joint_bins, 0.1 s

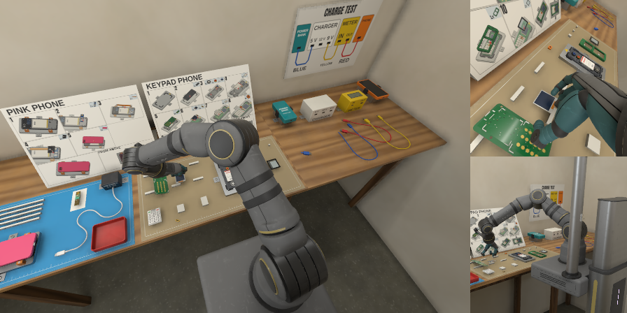R joints -5 53 45 87 114 -74 -11, 496 215 40, 29 22 -93, 0 -97 -23, 34, tips 12 7 93, 12 71 93, 6 37 62. Torso joints 528. Base. Camera 11 134 692, 59 -21 -78, -33 -94 0

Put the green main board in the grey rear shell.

125 131 127 126 125 131 131 109 128 128 128 128 128 128 128 128 128 128 128 128 128
